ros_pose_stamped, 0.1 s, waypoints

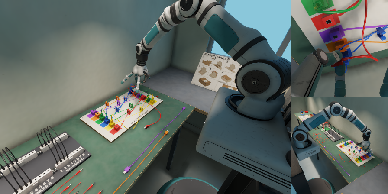R 661 -253 879, 8 -2 -100, 98 17 8, 77, tips 0 -6 146, 111 -36 129, 69 94 130, -9 14 148, -110 -36 130. Base. Camera 162 532 1367, 41 -74 -54, -85 -52 7
pose: {position: {x: 0.6609, y: -0.2531, z: 0.8791}, orientation: {x: 0.642, y: 0.765, z: 0.019, w: 0.039}}
gripper: {position: 0.0772}
thumb: {thumb_x: 0.0000, thumb_y: -0.0063, thumb_z: 0.1460}
index: {index_x: 0.1112, index_y: -0.0365, index_z: 0.1294}
middle: {middle_x: 0.0690, middle_y: 0.0943, middle_z: 0.1295}
ring: {ring_x: -0.0086, ring_y: 0.0142, ring_z: 0.1477}
little: {little_x: -0.1104, little_y: -0.0360, little_z: 0.1301}
base: {forward: 0.0000, left: 0.0000, turn_left: 0.000}

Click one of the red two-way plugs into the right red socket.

pose: {position: {x: 0.6503, y: -0.2706, z: 0.8557}, orientation: {x: 0.642, y: 0.765, z: 0.019, w: 0.039}}
gripper: {position: 0.0628}
thumb: {thumb_x: 0.0000, thumb_y: -0.0015, thumb_z: 0.1435}
index: {index_x: 0.1126, index_y: -0.0366, index_z: 0.1289}
middle: {middle_x: 0.0685, middle_y: 0.0944, middle_z: 0.1299}
ring: {ring_x: -0.0061, ring_y: 0.0092, ring_z: 0.1453}
little: {little_x: -0.1115, little_y: -0.0363, little_z: 0.1290}
base: {forward: -0.0001, left: 0.0003, turn_left: 0.000}
